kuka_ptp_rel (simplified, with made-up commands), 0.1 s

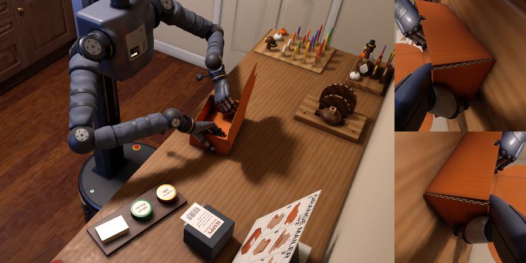R joints 49 51 -65 113 51 -40 -46, 555 -121 30, 72 -3 -70, -2 100 -6, 10, tips 16 42 125, 21 68 124, 4 65 125, -12 66 122, -27 89 109. L joints 40 46 -59 124 29 -57 -24, 517 113 28, 67 19 -71, -20 98 8, 11, tips 16 -32 124, 20 -62 123, 4 -55 125, -12 -58 122, -27 -60 109. Torso joints 678. Base. Camera 999 -1115 1118, -34 65 -68, 86 51 6

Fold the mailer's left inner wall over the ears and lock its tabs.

R: GRIP(16.5)
R: SET_thumb({thumb_x 0.0, thumb_y -1.9, thumb_z 0.2})
R: SET_index({index_x 0.0, index_y 1.9, index_z 0.0})
R: SET_middle({middle_x 0.0, middle_y 1.9, middle_z 0.1})
R: SET_ring({ring_x 0.0, ring_y 1.5, ring_z 0.0})
R: SET_little({little_x -0.1, little_y 1.3, little_z -0.6})
L: GRIP(17.7)
L: SET_thumb({thumb_x 0.1, thumb_y 1.5, thumb_z 0.1})
L: SET_index({index_x 0.0, index_y -1.9, index_z 0.5})
L: SET_middle({middle_x 0.0, middle_y -1.9, middle_z 0.0})
L: SET_ring({ring_x 0.0, ring_y -1.5, ring_z 0.0})
L: SET_little({little_x 0.0, little_y -1.5, little_z 0.0})
